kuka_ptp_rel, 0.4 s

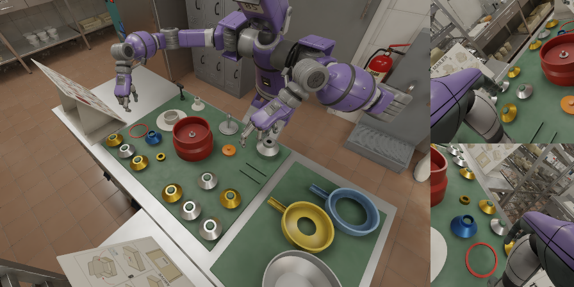R joints 113 62 -71 78 97 -66 -22, 606 -339 990, 1 1 -100, 82 57 1, 40, tips 15 8 119, 16 82 116, 6 44 74, -10 40 66. L joints 130 71 -72 116 91 -78 23, 485 237 1093, 1 -1 -100, -91 42 -1, 96, tips 15 12 123, 23 -106 124, 6 -106 125, -10 -40 66. Torso joints 377. Base. Camera 892 434 1585, -46 -44 -77, -66 75 -4

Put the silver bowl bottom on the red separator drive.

R: PTP_REL {A1 -9.30, A2 -0.04, A3 -1.44, A4 0.01, A5 -1.13, A6 9.90, A7 -2.89}
R: GRIP(15.5)
R: SET_thumb({thumb_x 1.2, thumb_y 14.3, thumb_z -5.9})
R: SET_index({index_x 1.9, index_y -14.5, index_z -0.7})
